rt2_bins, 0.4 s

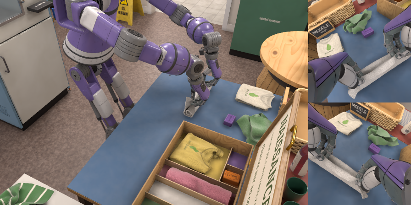R 518 -63 865, -44 12 -89, 90 8 -43, 0, tips 17 43 122, 21 58 125, 4 56 124, -12 52 121. L 521 71 865, -44 -12 -89, -90 8 43, 1, tips 16 -41 123, 20 -58 126, 5 -57 125, -12 -51 122. Base. Camera 786 -1007 1699, -33 67 -66, 89 45 0

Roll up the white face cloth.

0 142 128 122 126 146 128 255 128 128 128 128 128 128 128 128 128 128 128 128 143 128 122 130 145 128 255 128 128 128 128 128 128 128 128 128 128 128 128 128 128 128
